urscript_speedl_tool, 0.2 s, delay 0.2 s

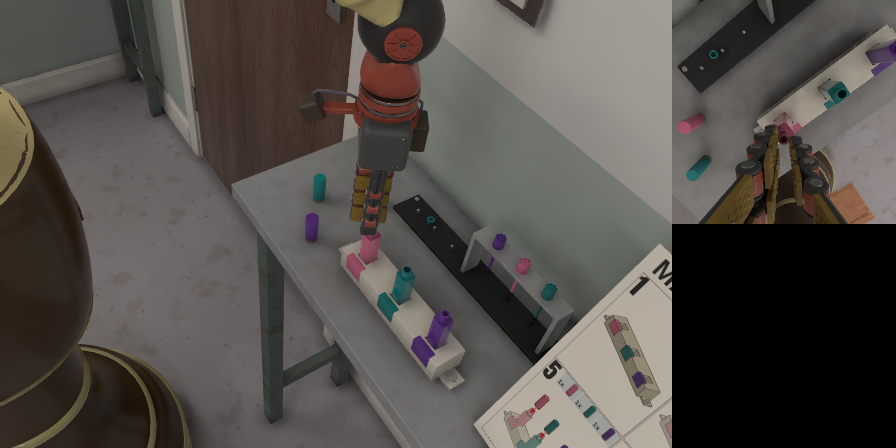R 82 610 542, 0 100 0, -3 0 -100, 10. Base. Camera 729, 5 76 65, 100 -7 0

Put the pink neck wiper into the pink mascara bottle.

speedl(in_tool([-0.001, 0.000, 0.003, 0.00, 0.00, 0.00]), a=5)
rq_move(240)
set_base([0.000, 0.000, 0.00])
